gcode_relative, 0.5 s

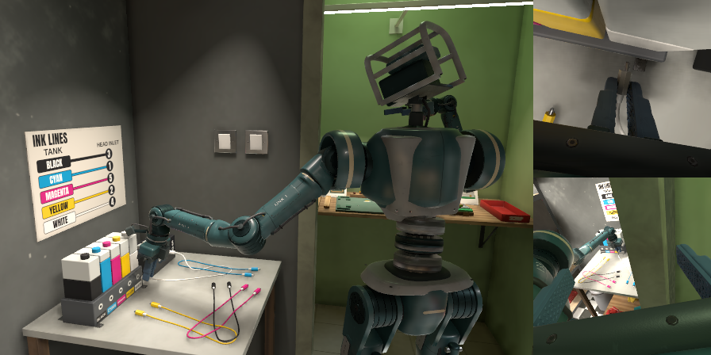R 355 -125 564, -2 99 -14, 100 2 0, 110. L 224 764 54, 10 26 -96, 92 -40 -1, 12. Base. Camera -905 600 570, 97 -18 -18, -19 -98 1

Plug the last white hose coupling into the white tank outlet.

T2 G91 G1 X6.0 Y15.0 Z0.1 A-0.2 B0.1 C-0.2 S0.4
